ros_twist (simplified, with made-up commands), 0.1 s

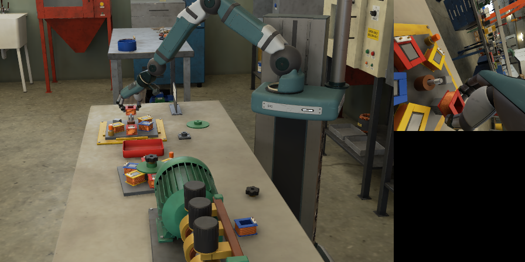R 46 -655 85, -38 -22 -90, 50 -87 0, 39, tips 15 20 124, 21 73 125, 4 74 125. Base. Camera 1774 352 681, -87 -36 -33, -38 93 -1

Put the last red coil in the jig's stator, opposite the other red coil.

twist: {linear: {x: 0.000, y: 0.000, z: 0.000}, angular: {x: 0.00, y: 0.00, z: 0.00}}
gripper: {position: 0.024}
thumb: {thumb_x: 0.000, thumb_y: 0.000, thumb_z: 0.000}
index: {index_x: 0.000, index_y: 0.000, index_z: 0.000}
middle: {middle_x: 0.000, middle_y: 0.000, middle_z: 0.000}
cmd_vel: {linear: {x: 0.000, y: 0.000}, angular: {z: 0.00}}
